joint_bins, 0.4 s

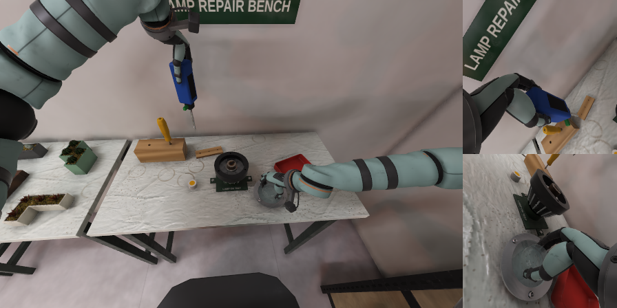R joints 78 74 -96 130 -161 49 -125, 420 -170 30, 0 0 -100, 84 55 0, 47, tips 12 8 104, 18 67 105, 3 69 105. L joints 101 43 -50 81 105 -116 85, 594 79 359, -2 2 -100, -99 14 2, 36, tips 4 -13 103, 18 -59 105, 5 -64 105. Torso joints 233. Base. Head -4 40. Camera 151 -8 536, 66 -6 -74, -8 -100 1

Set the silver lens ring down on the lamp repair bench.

125 124 123 123 119 124 135 152 127 107 132 129 143 130 128 137 130 127 127 128 127 127 129 127 65 128 128 128 128 128 128 128 128 128 129 128 128 128 128 128
